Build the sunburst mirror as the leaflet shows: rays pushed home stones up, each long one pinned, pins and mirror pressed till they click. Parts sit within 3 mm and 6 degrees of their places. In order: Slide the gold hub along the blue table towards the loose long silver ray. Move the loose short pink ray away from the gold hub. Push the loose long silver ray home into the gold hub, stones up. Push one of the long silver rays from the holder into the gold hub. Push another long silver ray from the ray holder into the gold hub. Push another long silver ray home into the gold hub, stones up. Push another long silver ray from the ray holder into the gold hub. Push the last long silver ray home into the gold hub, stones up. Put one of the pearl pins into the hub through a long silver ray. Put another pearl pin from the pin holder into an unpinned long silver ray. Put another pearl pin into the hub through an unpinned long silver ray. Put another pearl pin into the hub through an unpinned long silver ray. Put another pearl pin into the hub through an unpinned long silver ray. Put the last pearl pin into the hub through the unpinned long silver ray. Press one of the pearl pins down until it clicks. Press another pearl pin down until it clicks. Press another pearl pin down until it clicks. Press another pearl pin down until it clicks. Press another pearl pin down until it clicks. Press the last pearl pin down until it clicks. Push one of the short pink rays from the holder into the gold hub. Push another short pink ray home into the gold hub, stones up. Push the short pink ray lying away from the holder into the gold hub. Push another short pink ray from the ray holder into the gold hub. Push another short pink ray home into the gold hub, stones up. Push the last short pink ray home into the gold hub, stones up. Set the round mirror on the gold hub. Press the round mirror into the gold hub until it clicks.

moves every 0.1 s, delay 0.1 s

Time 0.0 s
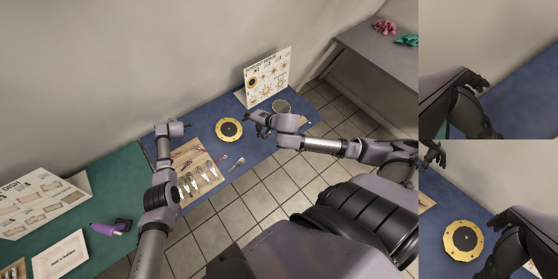C567 R555662334500600500447500585096t515488623i526605624m505606625r484606622l460602603e638594273 L451696348500600500553500415096t515512623i526395624m505394625r484394622l460398603e463620249 E468568

hold
L499500500
L494501499502498500500
L485503498504495501500
L476506496506492502500
L468506494509490503500
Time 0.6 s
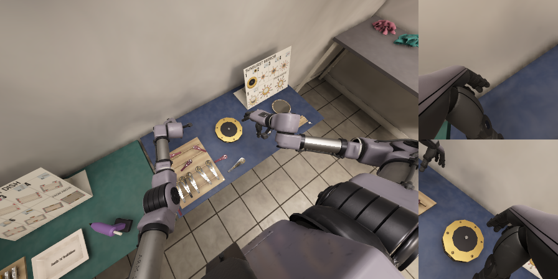C567 R556662334500600500447500585096t515488623i526605624m505606625r484606622l460602603e638594273 L448697347499600503556503417096t515512623i526395624m505394625r484394622l460398603e463621247 E468568

L459507491511488504500
L451508486514486504500
L446505481517485505500
L443503475519486506500
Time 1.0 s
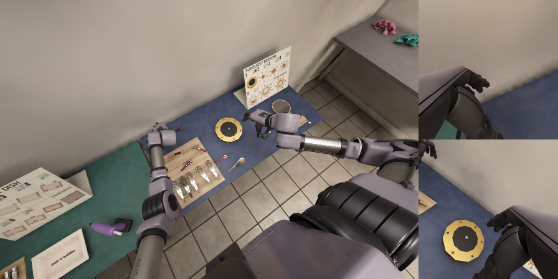C567 R555662334500600500447500585096t515488623i526605624m505606625r484606622l460602603e638594273 L430699344493598519570519431096t515512623i526395624m505394625r484394622l460398603e459628240 E468568

L441499469521487507500
L442494464522489507500
L447489459523493508500
L455476459524500511500
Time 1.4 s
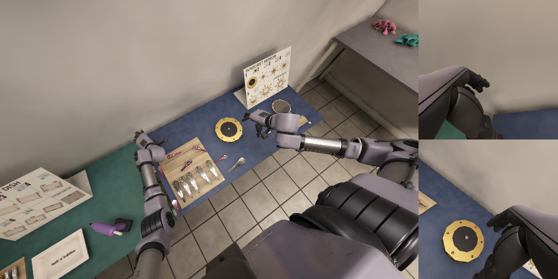C567 R555662334500600500447500585096t515488623i526605624m505606625r484606622l460602603e638594273 L404699332478587545578543455096t515512623i526395624m505394625r484394622l460398603e456640224 E468568

L472455471524510516500
L495438488522520519500
L515433497518527519500e503509472
L528440492511531517500
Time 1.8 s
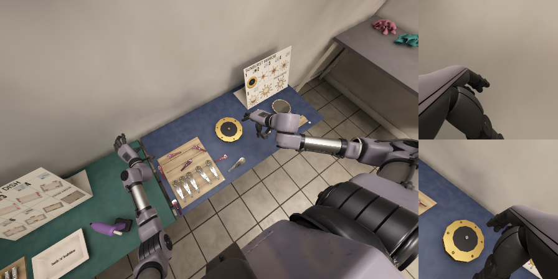C567 R555662334500600500447500585096t515488623i526605624m505606625r484606622l460602603e638594273 L391680321472559575560572466096t515512623i526395624m505394625r484394622l460398603e454647206 E468568

L536452484503531514500
L538466477495529511500
L536479470488527509500
L529490464482522508500
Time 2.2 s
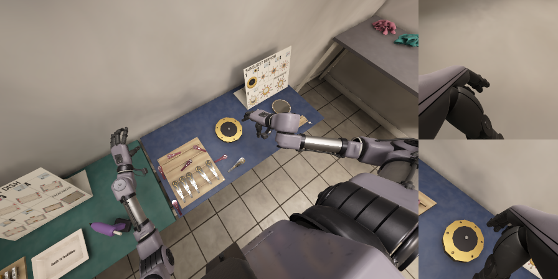C567 R555662334500600500447500585096t515488623i526605624m505606625r484606622l460602603e638593273 L406658315498551586524583450096t515512623i526395624m505394625r484394622l460398603e456650194 E468568

L521497459478515506500
L514500453475509505500
L507501450474503504500
L500500451475497503500
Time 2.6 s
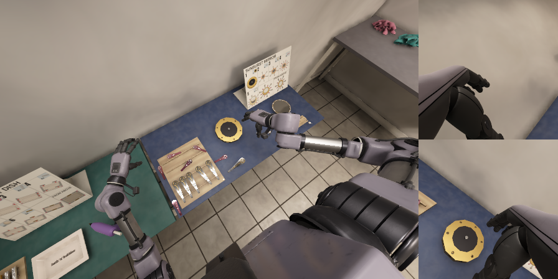C567 R555662334500600500447500585096t515488623i526605624m505606625r484606622l460602603e638593273 L417657296511576564502564423096t515512623i526395624m505394625r484394622l460398603e457651183 E468568

L496497452476492502500
L494495453478489502500
L493493458482488502500
L493492462486488501500
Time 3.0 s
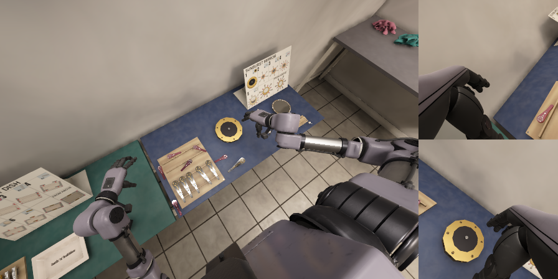C567 R555662334500600500447500585096t515488623i526605624m505606625r484606622l460602603e638593273 L415657273503594534509533406096t515512623i526395624m505394625r484394622l460398603e458651174 E468568

Re500503498 L494492468489488501500
L495493473491490501500
L497495482494493501500
L498497490496496501500
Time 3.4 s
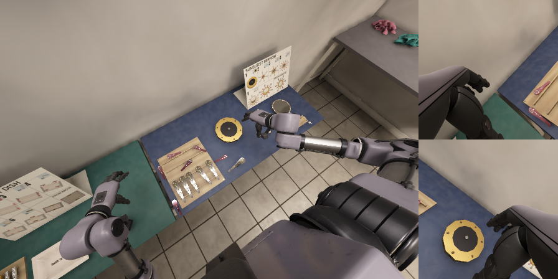C567 R556662334500600500447500585096t515488623i526605624m505606625r484606622l460602603e638594273 L413654258497599517525517405096t515512623i526395624m505394625r484394622l460398603e458651169 E468568

L499499496498498500500
hold
hold
hold
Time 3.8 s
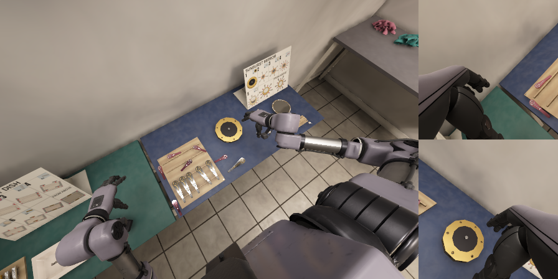C567 R555662334500600500447500585096t515488623i526605624m505606625r484606622l460602603e638594273 L412653254496599513529514405096t515512623i526395624m505394625r484394622l460398603e458651168 E468568

hold
R500503500e500503500 L500502500
R500509500e500509500 L500508500e501509501
R500516500e500516500 L500516500e501516501
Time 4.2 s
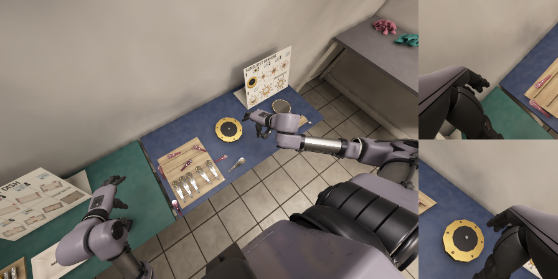C567 R556663334500600500447500585096t515488623i526605624m505606625r484606622l460602603e638594273 L412653255496599513529514405096t515512623i526395624m505394625r484394622l460398603e458651168 E468568

R500521500e498536490 L500522500e502520500
R499526500e492558478 L500526500e504520498
R499526500e493549483 L500525500e503521498
R499522500e498528495 L500521500e501521499
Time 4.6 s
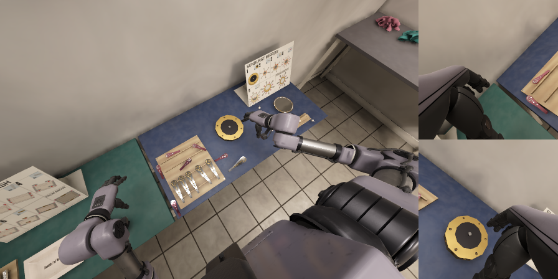C568 R556664333499600500446500584096t515488623i526605624m505606625r484606622l460602603e638601268 L413655254496599513530514406096t515512623i526395624m505394625r484394622l460398603e460650167 E468568

R501519501e501518502 L500519501e500521500
R500519500e501517502 L500519500e500521500
R500519500e501517502 L500519500e500520500
R500519500e500520500 L500520500e500520500
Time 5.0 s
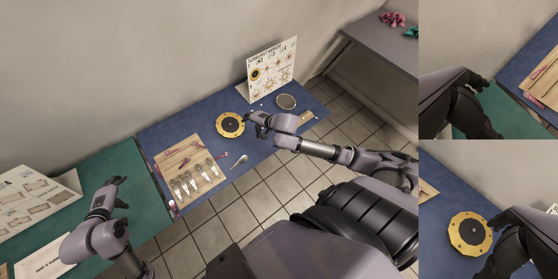C568 R556666333500600500446500584096t515488623i526605624m505606625r484606622l460602603e638605267 L413657252496599513530514406096t515512623i526395624m505394625r484394622l460398603e462652166 E468568

R500520500e500520500 L500520500e500520500
R499519500e500520500 L500519500e500520500
R500519500e501517502 L500518500e500520500
R500515500e506497514 L500515500e498520502
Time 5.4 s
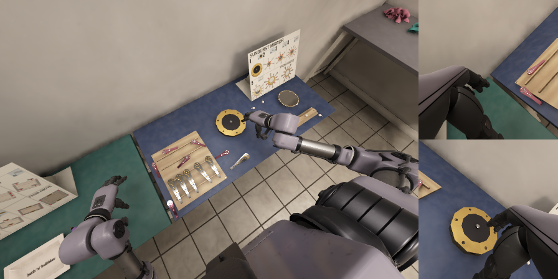C568 R554665334500600500446500584096t515488623i526605624m505606625r484606622l460602603e635604268 L411656254496599513530514406096t515512623i526395624m505394625r484394622l460398603e459651168 E468568

R500508500e507478522 L500508500e497514502
Re503485513
hold
hold
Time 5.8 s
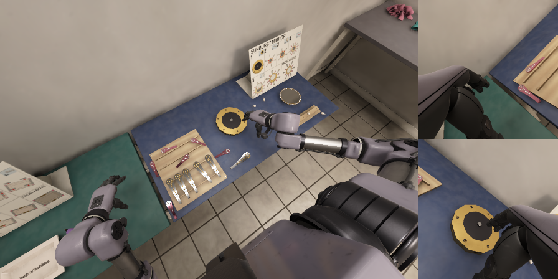C568 R557661340500600500445500584096t515488623i526605624m505606625r484606622l460602603e641593280 L415651259496599513531514406096t515512623i526395624m505394625r484394622l460398603e462650173 E468568

hold
hold
E509499
E532498
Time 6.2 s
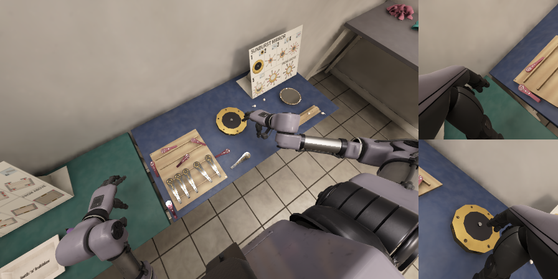C568 R553661335500600500446500584096t515488623i526605624m505606625r484606622l460602603e636593275 L410652255496599513530514406096t515512623i526395624m505394625r484394622l460398603e456650169 E468568

E564496
E591494
E603493
E593494
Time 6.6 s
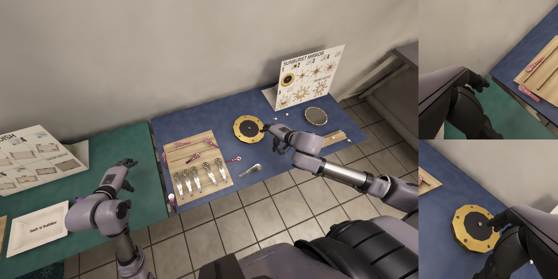C568 R575664316500600500467500594096t515488623i526605624m505606625r484606622l460602603e642596238 L417655271499599514507514401096t515512623i526395624m505394625r484394622l460398603e443652177 E484567

E566496
hold
hold
hold
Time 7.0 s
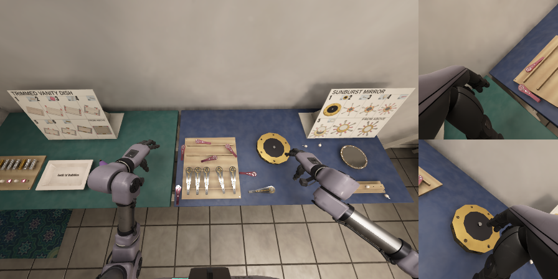C567 R594661288500600500499500600096t515488623i526605624m505606625r484606622l460602603e633593193 L431651297504599513475514404096t515512623i526395624m505394625r484394622l460398603e425649199 E500566

hold
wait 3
Rm500497500
Rm500480498r501487501l501497502
Rm500453483r503461494l505476506
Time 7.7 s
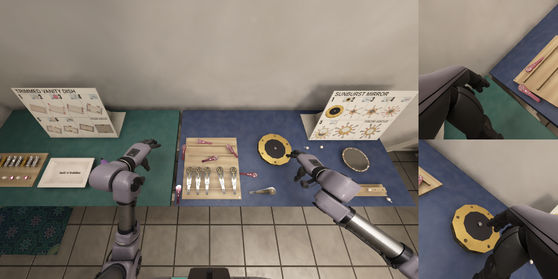C567 R595661286500600500501500600096t515488623i526605624m505604625r484606622l460602603e632593191 L432651298504599513473514405096t515512623i526395624m505394625r484394622l460398603e424649200 E500566

Ri500499500m500445459r505440468l511445493
Rm500462455r503450451l512441464
Rm500486468r501477454l506465452
Ri500501500m500497487
